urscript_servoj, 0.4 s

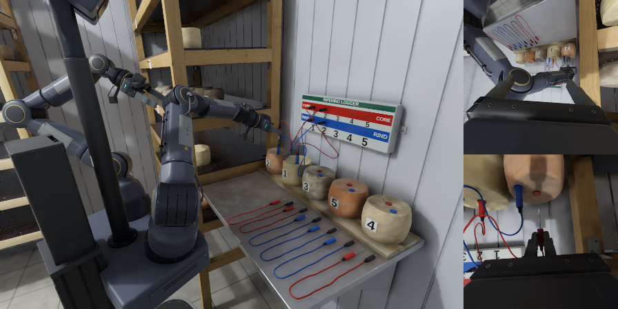R joints -55 64 -61 71 -23 29 68, 709 -93 1098, 78 -38 -50, 44 90 0, 11. L joints -31 -39 8 113 4 64 -17, 231 105 1292, 52 -63 -58, 77 64 0, 110. Torso joints 519. Base. Camera -213 -681 1404, 67 65 -36, 68 -73 -5
servoj([-0.9601, 1.1152, -1.0639, 1.2332, -0.3951, 0.5121, 1.1814]) # right
rq_move(229) # right
servoj([-0.5407, -0.6778, 0.1481, 1.9807, 0.0695, 1.1193, -0.2990]) # left
rq_move(0) # left
set_torso([0.519])
set_base([0.000, 0.000, 0.0000])

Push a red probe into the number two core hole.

servoj([-0.9579, 1.1533, -1.0739, 1.2585, -0.3915, 0.4714, 1.2148]) # right
rq_move(254) # right
set_base([0.000, 0.000, -0.0002])
